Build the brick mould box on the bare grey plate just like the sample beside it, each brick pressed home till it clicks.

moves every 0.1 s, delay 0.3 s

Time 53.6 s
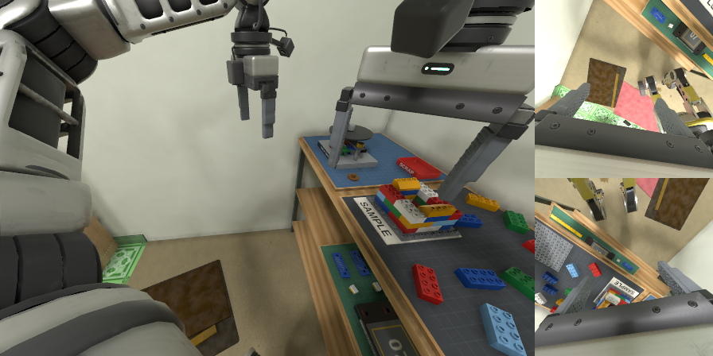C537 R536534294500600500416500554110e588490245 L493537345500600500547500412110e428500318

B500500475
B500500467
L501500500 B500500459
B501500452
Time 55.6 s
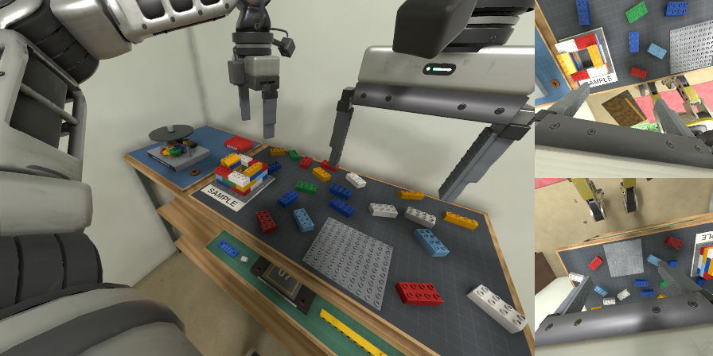C537 R536534294500600500416500554110e589490245 L494537345500600500547500412110e429500319

B500500442
B500500448
B500500455
L499500500 B500500462
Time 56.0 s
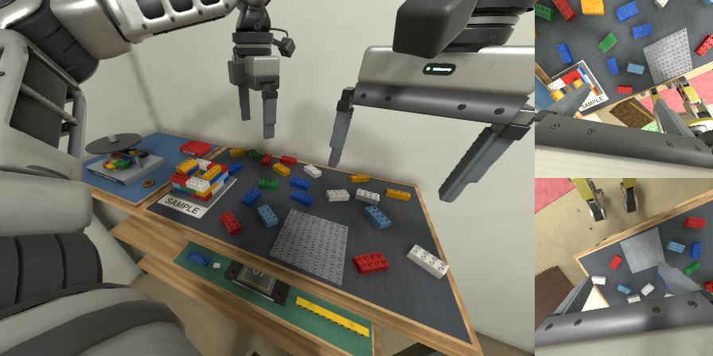C537 R536534294500600500416500554110e589490245 L494537345500600500547500412110e429500319

B500500469
B500500476
B500500484
R499500501 L499500500 B500500493
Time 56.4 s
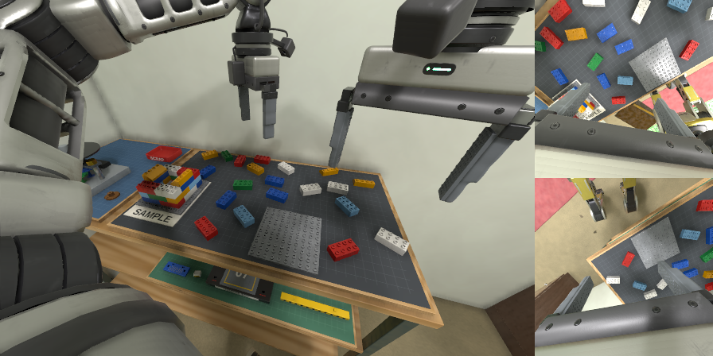C537 R536534294500600500416500554110e589490245 L494537345500600500547500412110e429500319

hold
hold
hold
hold
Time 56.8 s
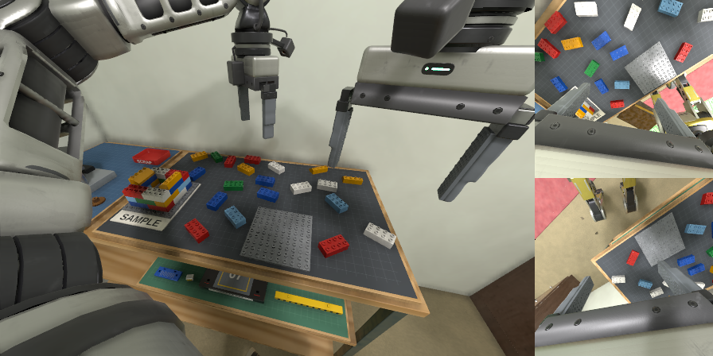C537 R536534294500600500416500554110e588490245 L494537345500600500547500412110e429500319

R501513504500504500460 L501512507500505500460
R502527509500509500460 L503526515500511500460
R503539513500513500460 L504537523500516500460
R504545515500515500474 L505543526500519500478
R504548515500516500500e501515511 L505545527500520500500
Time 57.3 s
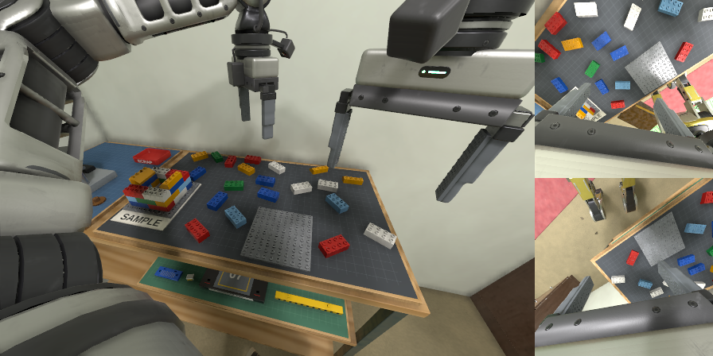C537 R537538295500600500418500557090e589492247 L494540347500600500542500409077e429502321

R504548515500517500500 L505545528500520500500
R504548516501517500500 L505545527501520499500
R504548516501516500500 L505546527501520499500e513516509
R504547515500516500500 L505545527500519500500
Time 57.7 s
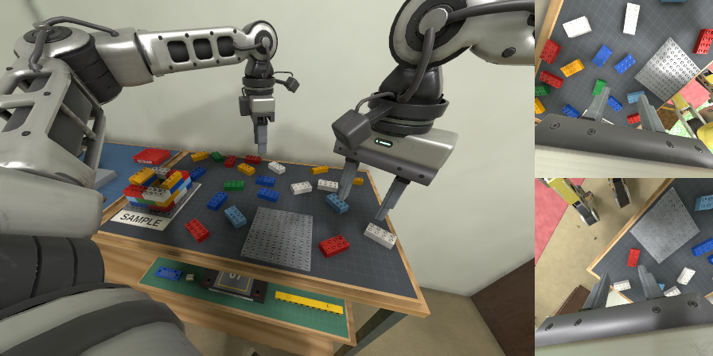C537 R538558301500600500434500575048e589499252 L496559358500600499514500401048e433510325

R504545514500515500500 L505542525500518500500
R503536512500512500500 L503533520501515499500
R502524508501508500500e496509507 L502522514501511499500
R500511503501504500500 L502511507
